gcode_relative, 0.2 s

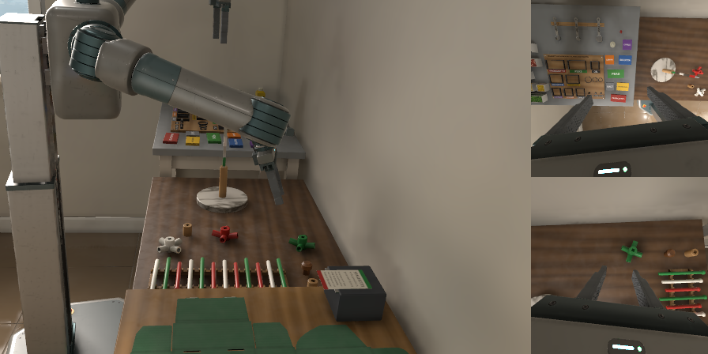R 600 -157 154, 32 -12 -94, -36 -93 0, 60. L 534 491 551, 0 0 -100, 0 -100 0, 128. Base. Camera 82 -1501 803, 30 87 -38, 95 -30 8

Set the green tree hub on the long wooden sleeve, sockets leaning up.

T1 G91 G1 X9.4 Y-21.5 Z-35.2 A0.0 B0.1 C-7.3 S60.0
